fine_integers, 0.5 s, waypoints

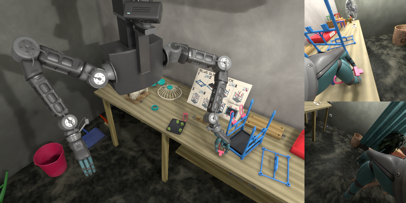R 287 -446 250, 0 0 -100, 100 0 0, 96, tips 15 -12 123, 21 106 124, 4 106 125, -13 107 122. L 514 286 35, 21 -31 -93, -82 -57 0, 17, tips 15 -25 124, 16 -70 125, 7 -44 65, -10 -41 57. Base. Camera 945 -468 1078, -66 40 -63, 54 84 -3
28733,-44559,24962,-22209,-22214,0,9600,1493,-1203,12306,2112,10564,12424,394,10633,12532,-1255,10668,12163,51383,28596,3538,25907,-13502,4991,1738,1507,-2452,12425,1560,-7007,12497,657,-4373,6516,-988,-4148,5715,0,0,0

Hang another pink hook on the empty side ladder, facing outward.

28766,-44557,24972,-22212,-22216,-2,9600,1492,-1200,12307,2113,10562,12425,393,10631,12533,-1256,10666,12164,55301,25954,12117,24424,-17249,2872,258,1634,-4077,12040,1736,-5458,12114,658,-4473,6274,-989,-4258,5595,-1,-6,1
